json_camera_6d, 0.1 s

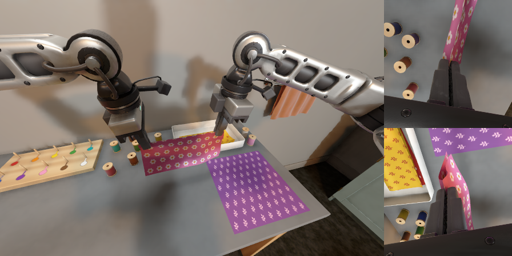R 79 8 380, -15 75 64, 27 66 -70, 2. L -122 41 337, 9 72 69, 26 65 -71, 2. Base. Camera 430, 0 -80 -60
{"right": {"position": [0.079, 0.008, 0.380], "rotation": [0.952, -0.067, 0.300, 0.268, 0.659, -0.703], "gripper": 0.002}, "left": {"position": [-0.122, 0.041, 0.337], "rotation": [0.961, -0.243, 0.129, 0.261, 0.654, -0.710], "gripper": 0.002}, "base": [0.000, 0.000, 0.000]}

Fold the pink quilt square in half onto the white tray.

{"right": {"position": [0.096, -0.011, 0.403], "rotation": [0.953, -0.066, 0.296, 0.259, 0.686, -0.681], "gripper": 0.000}, "left": {"position": [-0.105, 0.020, 0.360], "rotation": [0.964, -0.240, 0.117, 0.253, 0.681, -0.688], "gripper": 0.000}, "base": [0.000, 0.000, 0.000]}
